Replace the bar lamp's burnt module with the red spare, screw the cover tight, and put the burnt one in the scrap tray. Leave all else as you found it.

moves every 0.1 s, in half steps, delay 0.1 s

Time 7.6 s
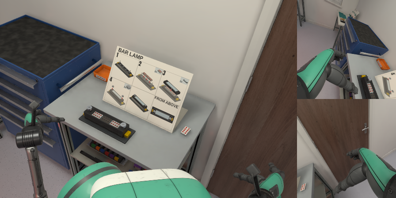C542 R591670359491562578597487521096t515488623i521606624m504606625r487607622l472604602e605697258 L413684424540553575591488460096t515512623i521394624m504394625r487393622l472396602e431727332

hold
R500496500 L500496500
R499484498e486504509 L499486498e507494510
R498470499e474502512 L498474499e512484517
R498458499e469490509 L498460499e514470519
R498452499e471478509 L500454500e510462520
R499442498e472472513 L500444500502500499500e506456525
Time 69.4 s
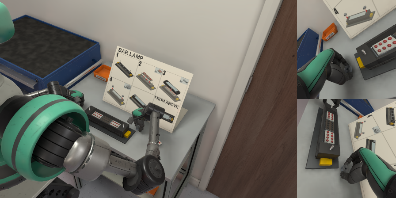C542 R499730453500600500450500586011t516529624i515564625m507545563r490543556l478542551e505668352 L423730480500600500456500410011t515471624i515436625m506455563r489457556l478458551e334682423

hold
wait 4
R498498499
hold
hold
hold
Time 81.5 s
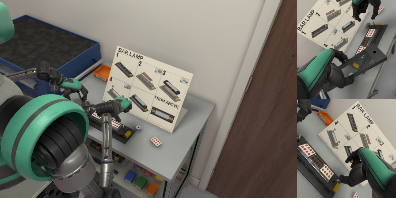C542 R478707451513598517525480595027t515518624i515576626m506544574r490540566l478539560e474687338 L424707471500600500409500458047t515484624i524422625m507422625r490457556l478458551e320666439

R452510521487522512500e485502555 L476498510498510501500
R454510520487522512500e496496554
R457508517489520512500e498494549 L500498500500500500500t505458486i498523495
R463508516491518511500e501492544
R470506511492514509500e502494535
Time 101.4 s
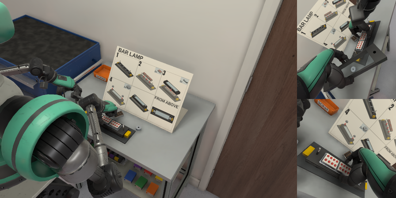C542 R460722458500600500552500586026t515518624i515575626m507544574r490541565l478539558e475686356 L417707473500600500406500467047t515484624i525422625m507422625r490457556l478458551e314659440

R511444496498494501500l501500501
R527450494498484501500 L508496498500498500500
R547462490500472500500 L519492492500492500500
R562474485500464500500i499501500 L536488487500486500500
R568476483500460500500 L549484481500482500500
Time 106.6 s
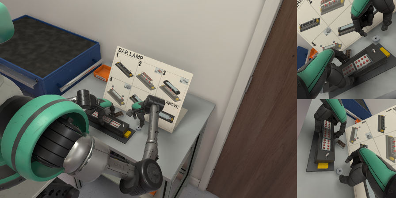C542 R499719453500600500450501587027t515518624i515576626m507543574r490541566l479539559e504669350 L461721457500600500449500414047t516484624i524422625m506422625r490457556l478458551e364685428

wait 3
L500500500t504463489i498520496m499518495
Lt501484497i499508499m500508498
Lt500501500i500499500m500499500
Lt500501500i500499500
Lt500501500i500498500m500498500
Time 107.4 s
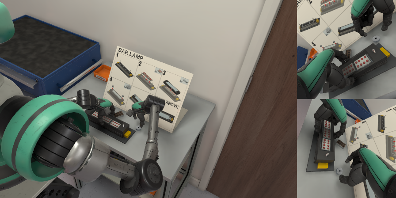C542 R499719453500600500450501587027t515518624i515576626m507543574r490541566l479539559e504669350 L461721458500600500449500414051t516487624i524421626m506421625r490457556l478458551e364685428

Lt500501500i500498500m500498500
Lt500503500i500496500m500496500
Lt500509500i500491500m500491500r500501502l500501501
Lt500507500i500493500m500493500r500502506l501502505
Lt499504500i500498500m500497500r500501504l501501504
L500498500t499500500r500501506l500500504
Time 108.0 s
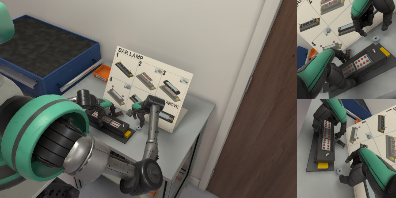C542 R499719453500600500450501587027t515518624i515576626m507543574r490541566l479539559e504669350 L461721457500600500449500414067t516494624i524412626m506412625r490458558l478460553e364685428

L500484500m500501500r500501505l500501504
L498466501i500499500m499500500
L480456510m500499500l501501503
L457460524500498500500t500501500i500498500m500498500r500500501
L431470542500496500500
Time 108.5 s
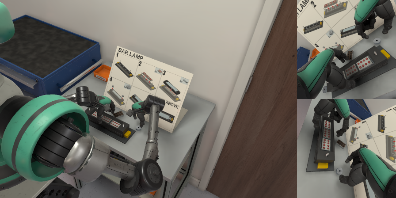C542 R499719453500600500450501587027t515518624i515576626m507543574r490541566l479539559e504669350 L460716458500600500449500414068t515495624i524412626m506412625r490460565l478461559e363684429

L413482552500496500500t500502500i500498500
L403498559500494500500t500503500i500497500m500497500
L401510560500492500500t500502500i500499500m500499500e411480510
L406522556500492500500t500504500i500497500m500497500e416476507
L416528553501494502500t500502500i500498500e426476504
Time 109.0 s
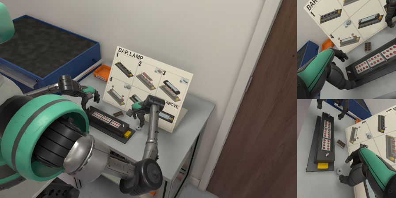C542 R499719453500600500450500587027t515518624i515576626m507543574r490541566l479539559e504669350 L439713471501600500453501412073t515497624i524409626m506409625r490460566l479461560e345682431

L431528542499494502500t500503500i500497500m500497500
L449522532
L470512518500498500500
hold
hold
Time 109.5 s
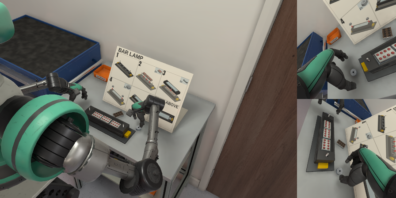C542 R499719453500600500450501587027t515518624i515576626m507543574r490541566l479539559e504669350 L423718480500600500456500410080t515501624i524406626m506406625r490460566l479461560e332677432

L502500499
hold
hold
Lt500502500i498497500m499511498
Lt500506500i495493500m498531488
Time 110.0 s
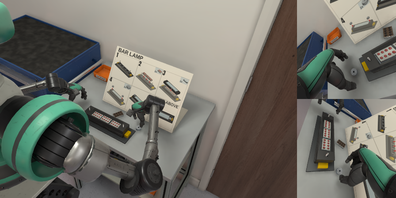C542 R499719453500600500450501587027t515518624i515576626m507543574r490541566l479539559e504669350 L423719480500600500456500410080t515501624i524406626m506406625r490460566l479461560e331677431

Lt501509499i493491498m499546465
Lt500508499i493493498m501536458
Lt500505499m501517469
Lm501504487
Lm501501494
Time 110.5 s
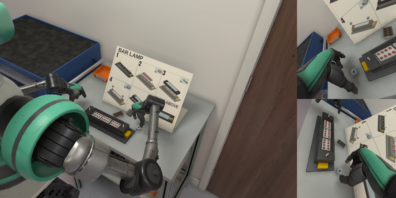C542 R499719453500600500450501587027t515518624i515576626m507543574r490541566l479539559e504669350 L423719480500600500456500410071t515512623i515395624m506457580r490460566l479461560e331677431

Lm500500495
Lt500498501i500502501
R500502500 L500500500t500493502i500507502m500500497r500500499l500500499
R500504500 L500502500t500497501i500503501m500500499r500501500l500499500
R500506500 Lr500500501
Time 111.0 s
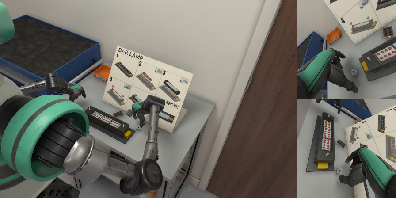C542 R499719453500600500450501587027t515518624i515576626m507543574r490541566l479539559e504669350 L423719480500600500456500410065t515508624i515399625m506457574r490460565l479461559e331677431

R502506501i500499500 L500504500t500499500i500501500r500500501
R502506501 L500504500t500495502i500507502r500500499l500500499
R500506500t500501500 L500506500t500497500i500503500r500500499l500501500
R500508500 Lt500498501i500503501
R500508500i500499500 L500504500t500502499i500496499r500500501
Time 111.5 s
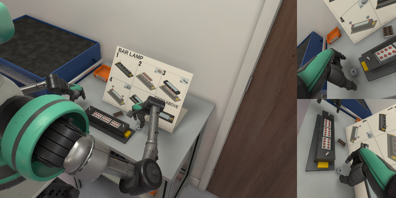C542 R499721453500600499450501587026t515518624i515575626m507543574r490541566l479539559e504670351 L423720480500600500456500410059t515504625i515404627m506457574r490460565l478461559e331677431

R501508502 L500504500t500497500i500498499
R500508500502500501500t500501500 L500506500i500504499
R500508500 Lt500496500i500504500
R502508499t500501500i500499500 L499504498t500497499i500502499
R502506501 L499504498t500497500i500503500
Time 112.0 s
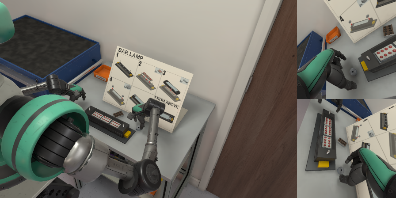C542 R499723453500600501450499587025t515519624i515574626m507543574r490541566l479539559e503670351 L423721480500600500456500410054t515501625i515406626m506457574r490460566l478461560e332678431

R500506500 L498504501t500496500
R500504500 L500504500t500495500i500505500
R500504500t500501500 L500504500
R500506500 L500504500t500496500i500503500
R500506500 L500504500t500496500i500504500
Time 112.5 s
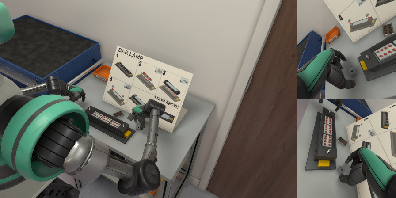C542 R499724453500600501450499587024t515520624i515573626m507543574r490541566l479539559e503671351 L423722480500600500456500410045t515494624i515412626m506457574r490460566l478461560e331678431

R500508500 L500504500t500496500i500504500
R500508500 L499504498t500493500i500508500
R500508500 L500504500t500497500i500504500
R500506500 L500506500t500494500i500505500
R500506500 L500504500500502500500t500497500i500505500
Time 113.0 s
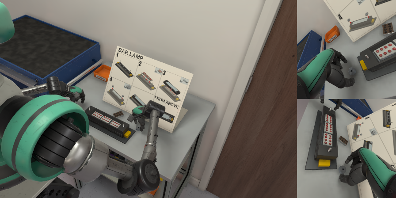C542 R499726453500600501450499587023t515520624i515573626m507543574r490541566l479539559e502671351 L423723480500600500456500410034t515488625i515420626m506457574r490460566l478461560e331678430

R500508500 L498504501t500497500i500505500
R500508500 L498502501t500497500i500505500
R500508500 L500506500t500496500
R499508498 L500514500t500496500
R499508498 L499522498t500496499i500505499r500500499l501500499
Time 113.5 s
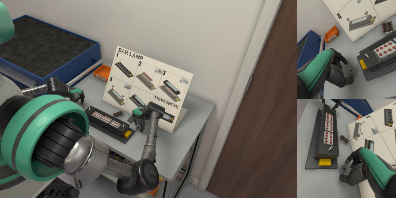C542 R499728453500600501450499587023t515520624i515573626m507543574r490541566l479539559e502671351 L423725480500600500456500410025t515482625i515426626m506457574r490460566l478461560e331678430

R500506500 L499526498t500498500i499500500r500499500l501500500
R500506500 L500524500i500499500r500499500
L500514500
L500504500
hold
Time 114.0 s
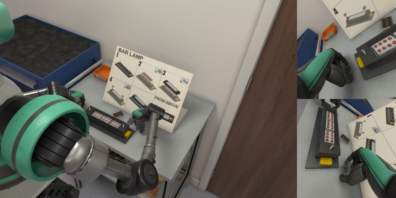C542 R499730453500600501450499587023t515520624i515573626m507543574r490541566l479539559e501672352 L423730480500600500456500410023t515480624i515427625m506457574r490459566l479461560e332679429

Rt500502500i500498500 Lt500498500i500502500r500501500
Rt500505500i500494500 Lt500495500i500505500
Rt500505500 Lt500495500
Rt500505500i500494500 Lt500495500i500505500
Rt500505500i500494500 Lt500495500i500505500
Rt500504500i500494500 Lt500496500i500505500
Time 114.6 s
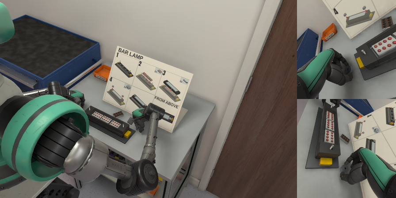C542 R499730453500600501450499587014t515526625i515567626m507543574r490541566l479539559e501672352 L423730480500600500456500410014t515473625i516432626m506457574r490460566l479461560e332679429

Rt500501500i500498500 Lt500495500i500505500
Rt500506499i501493498m500500499 Lt500499499i500502499
Rt501512497i502488496m500500497r500500497l500500497 Lt500493498i500507498m500500499r500499499l500499499
Rt501517495i502484495 Lt501487496i502513496m500500497r500500497l500500497
Rm500500497r500500497 Lt501484495i502515495
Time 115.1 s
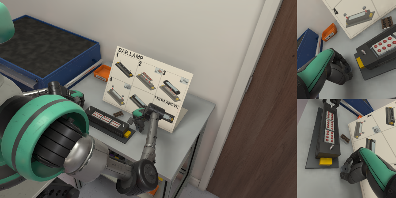C542 R499730453500600501450499587011t515528625i516563625m507543572r490541564l479539558e501672352 L423730480500600500456500410010t515471624i515436625m506457573r490460566l479461559e332679429

Rt501515496m500500497r500500497l501501498 Lm500500497r500500497l501500497
Rt501510497i502490497m500500497l501501498 Lm500500497r500500497
Rt500507498i501492498m500500497r500500497l500501498 Li502515496m500500497r500500497l501499498
Rm500500497r500500497l500500498 Lm500500497r500500497l500500498
Rm500500497l500500498
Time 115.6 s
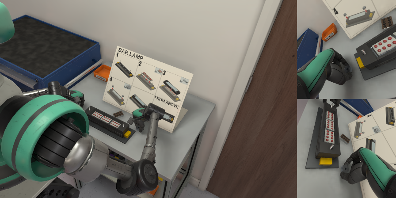C542 R499730453500600501450499587011t515528624i515564626m507544568r490540560l479541554e501672352 L423730480500600500456500410008t516470624i515436625m506456568r490460561l479460555e332679429

R500490500m500500497r500501498l500501498 L500492500i503516495m500500497r500499497l500500498
R500472500 L500472500
R498450501 L502452499m500500497l500499498
R493436498 L505436496m500499498r499499498
R484428495498500499500 L514428491498498501500
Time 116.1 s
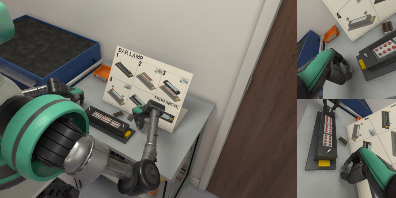C542 R499723453500600501450499587011t515528624i515564626m507544565r490541557l478542552e502671351 L423724480500600500456500410008t516470624i516436626m506456564r491459557l479460552e331678430

R463422488494500495500t501509498m499501500r499501500 L533422479498496501500e536504520
R444426480494500495500t501511497i502490497m500501499r499501499 L551426468498494501500t501486496m500499499r500498499l500499499e556510520
R432442469t501512497i502488497m500501499r500501499l500500499 L562442462498492501500
R435466465501502502500t501514497i502487496r500501499 L560464465500494500500
R449494472504502505500t501515496i502485495 L548494473502496501500
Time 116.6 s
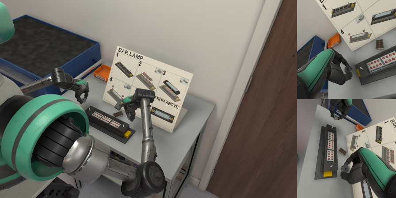C542 R487707448503600498450503587011t515528624i516564626m507545564r490542557l478542551e506668347 L434707474500600499460499408009t515470624i516436626m506455562r490457556l478459551e341680433

R469516480504502505500t501516496i502484495m500500499r500501499 L530516482
R484530490501502504500t501515496i502486496 L514530491
R493526498t501510498i501491498 L503528497
R498516501t501507498i501492498 L500516500
Rm500500501r500500501
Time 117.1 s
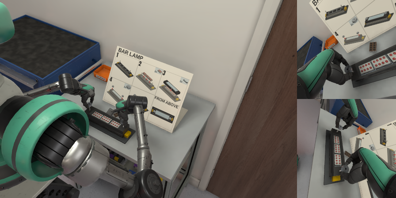C542 R481711445500600500452500588011t515529624i515564626m507545563r490543556l478542551e504670342 L439711471499600500461500408009t515470624i516436626m506455562r490457556l478459551e348682432

Rl501500501
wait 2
R500502500 L499500498
R499504498 L499502496
R499504498
hold
